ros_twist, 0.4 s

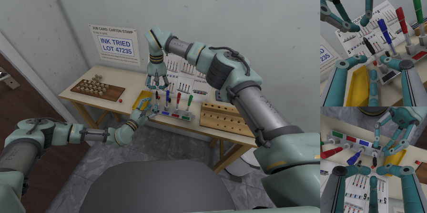R 612 -13 168, 0 0 -100, 54 84 0, 16, tips 0 -16 133, 14 8 133, -14 8 133. L 575 22 82, 82 -57 0, -57 -82 0, 36, tips 0 26 146, 23 -13 146, -23 -13 147. Base. Camera 105 -2 592, 66 -3 -75, -5 -100 0

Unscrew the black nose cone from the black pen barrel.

right_twist: {linear: {x: -0.001, y: 0.000, z: -0.055}, angular: {x: 0.00, y: 0.01, z: -0.06}}
right_gripper: {position: 0.012}
right_thumb: {thumb_x: 0.000, thumb_y: 0.006, thumb_z: 0.000}
right_index: {index_x: -0.006, index_y: -0.003, index_z: 0.000}
right_middle: {middle_x: 0.007, middle_y: -0.002, middle_z: 0.000}
left_twist: {linear: {x: 0.001, y: 0.000, z: -0.001}, angular: {x: 0.00, y: 0.00, z: 0.00}}
left_gripper: {position: 0.036}
left_thumb: {thumb_x: 0.000, thumb_y: 0.000, thumb_z: 0.000}
left_index: {index_x: 0.000, index_y: 0.000, index_z: 0.000}
left_middle: {middle_x: 0.000, middle_y: 0.000, middle_z: 0.000}
cmd_vel: {linear: {x: 0.000, y: 0.000}, angular: {z: 0.000}}
